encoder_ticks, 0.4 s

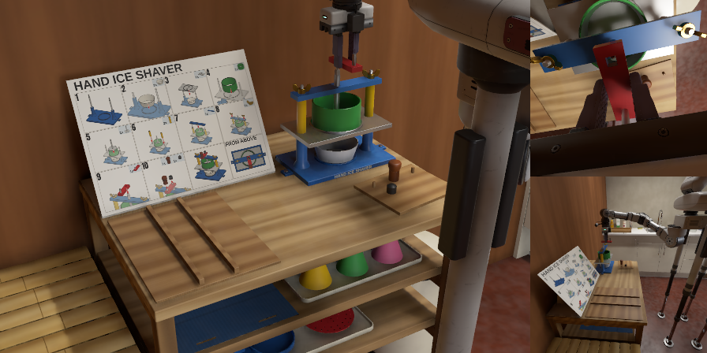R joints 51 111 -85 84 -70 97 32, 789 -62 265, 0 0 -100, 5 -100 0, 27. Torso joints 580. Camera -430 697 740, 80 -36 -47, -43 -90 -2
2629,3310,1084,3002,1253,3152,2412,27,580

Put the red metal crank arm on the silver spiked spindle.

2633,3302,1077,3014,1247,3141,2422,0,580
